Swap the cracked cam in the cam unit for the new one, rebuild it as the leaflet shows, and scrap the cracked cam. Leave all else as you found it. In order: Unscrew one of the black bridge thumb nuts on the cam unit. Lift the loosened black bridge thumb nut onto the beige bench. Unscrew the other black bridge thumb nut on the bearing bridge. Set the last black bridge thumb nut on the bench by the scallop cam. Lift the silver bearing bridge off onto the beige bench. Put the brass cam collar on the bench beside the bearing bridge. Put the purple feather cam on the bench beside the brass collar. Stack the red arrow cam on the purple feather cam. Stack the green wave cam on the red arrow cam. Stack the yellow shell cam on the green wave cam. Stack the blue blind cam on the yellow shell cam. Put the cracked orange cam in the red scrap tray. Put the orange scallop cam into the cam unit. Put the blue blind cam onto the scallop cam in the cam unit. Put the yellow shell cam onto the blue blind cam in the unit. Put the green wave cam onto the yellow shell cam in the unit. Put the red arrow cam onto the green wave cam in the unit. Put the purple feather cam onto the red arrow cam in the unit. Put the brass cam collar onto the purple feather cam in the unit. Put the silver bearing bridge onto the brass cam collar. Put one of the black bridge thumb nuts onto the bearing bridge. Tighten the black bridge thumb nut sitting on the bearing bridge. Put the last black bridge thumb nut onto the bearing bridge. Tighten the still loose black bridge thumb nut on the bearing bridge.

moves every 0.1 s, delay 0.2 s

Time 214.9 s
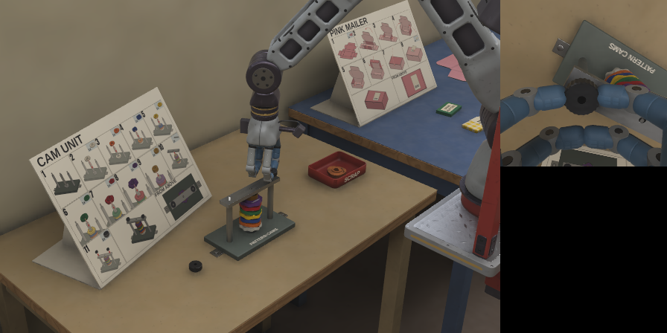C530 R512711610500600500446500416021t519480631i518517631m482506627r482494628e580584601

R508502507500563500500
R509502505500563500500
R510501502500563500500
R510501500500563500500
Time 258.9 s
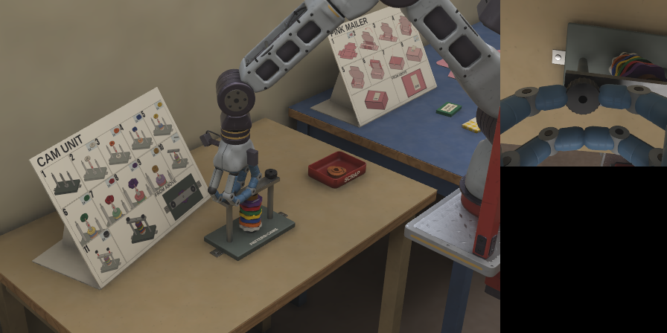C530 R495711581500600500582500557022t519481631i518519631m482506626r482493626e570591587

R504500502500468500500t500499500m500501500r500499500
R507500505500443500500t500499500m500501500r500499500
R506501507500437500500t500497499i500502499m500503500r500497500
R504500509500437500500t500494500i500506499m500510502r500490502
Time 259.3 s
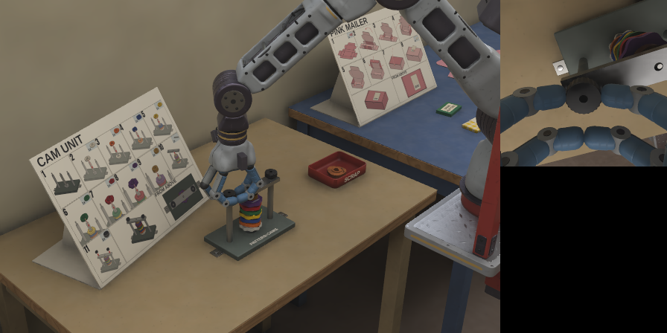C530 R495711581500600500576500565026t519480631i518521631m482508626r482492626e571591587

R502500510500437500500i500508499m500514503r500486503
R500500510500437500500t500498500i500505499m500513503r500487503
R498500510500437500500i500501500m500509503
R496500509500437500500i500498500r500495502
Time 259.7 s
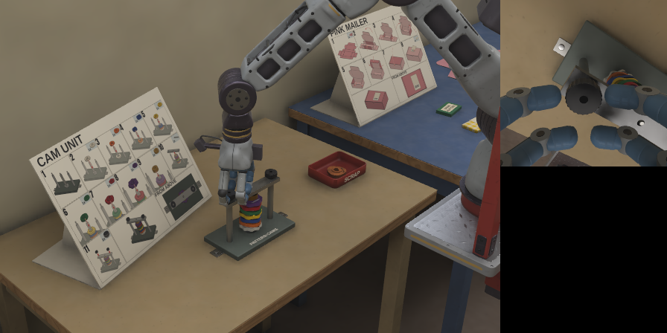C530 R497711584500600501496499600037t519474631i518527631m482518628r482482628e571590589

R494500508500437500500i500497500
R493500506500437500500
R492500504500437500500m500501500
R491500502500437500500
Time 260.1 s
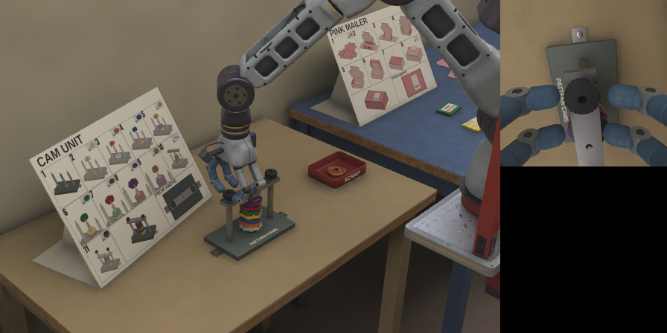C530 R495711588499600500420499559036t519475631i518526630m482524630r482476630e570591590

R490500500500437500500
R491500498500437500500
R491500496500437500500
R492501494500437500500
